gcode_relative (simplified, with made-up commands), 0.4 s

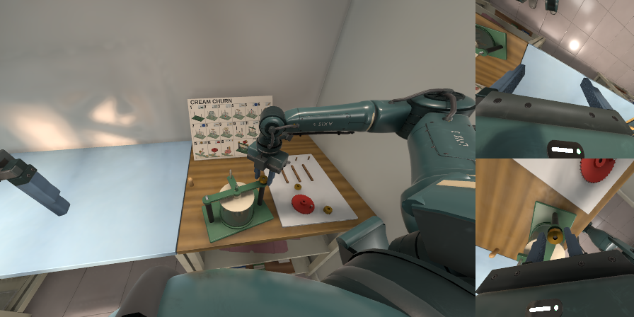R 394 -261 1013, 0 -1 -100, -89 -46 0, 36. L 338 214 1201, 0 0 -100, 0 100 0, 110. Base. Camera 106 -35 1411, 69 -31 -66, -42 -91 0

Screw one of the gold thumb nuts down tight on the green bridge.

T1 G91 G1 X0.2 Y0.3 Z-0.1 A0.2 B0.4 C46.6 S36.3
